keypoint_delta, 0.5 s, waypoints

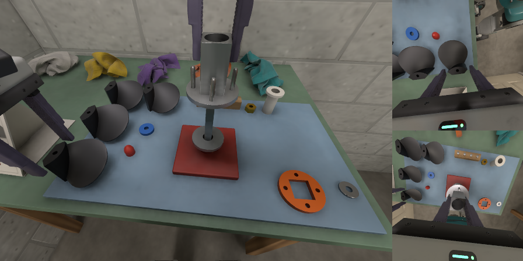R 28 91 236, 0 100 0, 100 0 -10, 40. L -292 269 185, 0 100 0, -10 0 -100, 74. Base. Head 0 48. Camera 355, 0 74 67, 100 0 0

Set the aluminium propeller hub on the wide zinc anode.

R500563501539500495461500503 L500500499500500501500499501 B500500500 E500500
